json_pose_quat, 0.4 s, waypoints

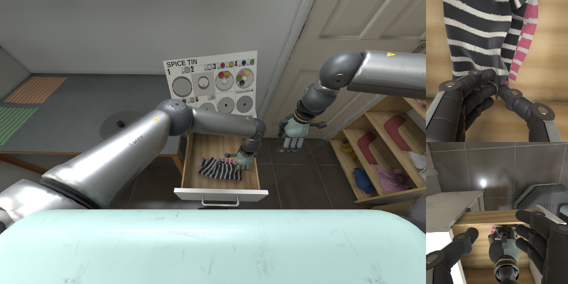R 435 -290 875, 1 0 -100, -100 0 -1, 52, tips 0 -36 144, 23 34 147, 0 34 147, -23 34 147. L 428 -152 659, 3 0 -100, 100 -3 3, 0, tips 0 10 144, 23 -11 147, 0 -8 145, -23 -11 147. Base. Head 0 58. Camera 124 -3 1372, 53 0 -85, 0 -100 0
{"right": {"position": [0.435, -0.290, 0.875], "rotation": [0.001, -0.709, 0.706, -0.004], "gripper": 0.052, "thumb": [0.000, -0.036, 0.144], "index": [0.023, 0.034, 0.147], "middle": [0.000, 0.034, 0.147], "ring": [-0.023, 0.034, 0.147]}, "left": {"position": [0.428, -0.152, 0.659], "rotation": [0.009, 0.718, 0.696, 0.012], "gripper": 0.000, "thumb": [0.000, 0.010, 0.144], "index": [0.023, -0.011, 0.147], "middle": [0.000, -0.008, 0.145], "ring": [-0.023, -0.011, 0.147]}, "base": [0.000, 0.000, 0.000], "head": [0.000, 1.012]}

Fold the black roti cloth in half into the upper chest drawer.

{"right": {"gripper": 0.053, "thumb": [0.000, -0.036, 0.145], "index": [0.023, 0.034, 0.146], "middle": [0.000, 0.034, 0.146], "ring": [-0.023, 0.035, 0.146]}, "left": {"position": [0.428, -0.152, 0.660], "gripper": 0.014, "thumb": [0.000, 0.019, 0.145], "index": [0.023, -0.016, 0.147], "middle": [0.000, -0.017, 0.147], "ring": [-0.023, -0.015, 0.147]}, "head": [0.002, 1.012]}
